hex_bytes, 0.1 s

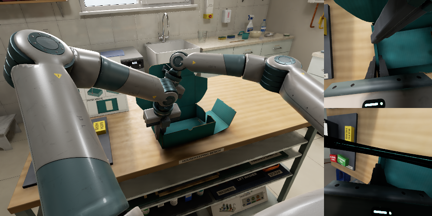R -50 449 680, -43 89 -14, 84 45 30, 0. L -34 503 621, -12 94 33, 94 0 34, 9. Base. Camera 539, -2 51 86, 100 5 0

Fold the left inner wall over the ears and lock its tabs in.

7EA8086D582482D80AE1F82A7F87BF800800800F2F800800800
